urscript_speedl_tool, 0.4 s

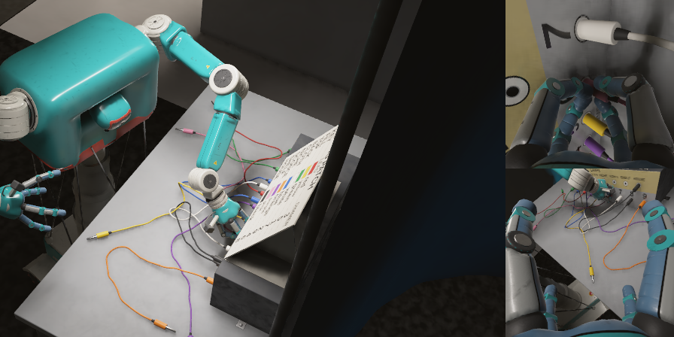R -340 1212 914, 84 38 38, -13 83 -55, 126, tips 0 -73 123, 73 0 123, 0 73 123, -73 0 123. L 156 1457 1034, 60 75 -28, -79 47 -40, 8, tips 0 15 121, 5 0 116, 0 -6 116, -17 0 122. Base. Camera 1513, 10 74 66, 99 -13 0

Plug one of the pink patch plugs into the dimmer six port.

speedl(in_tool([0.001, 0.001, 0.001, 0.00, 0.00, 0.00]), a=5) # right
rq_move(0) # right
set_thumb([0.000, 0.000, 0.000]) # right
set_index([0.000, 0.000, 0.000]) # right
set_middle([0.000, 0.000, 0.000]) # right
set_ring([0.000, 0.000, 0.000]) # right
speedl(in_tool([-0.011, 0.012, -0.020, 0.00, 0.00, 0.00]), a=5) # left
rq_move(255) # left
set_thumb([0.000, 0.041, 0.026]) # left
set_index([0.030, 0.000, 0.023]) # left
set_middle([0.000, -0.034, 0.024]) # left
set_ring([-0.062, 0.000, 0.045]) # left
set_base([0.000, 0.000, 0.000])
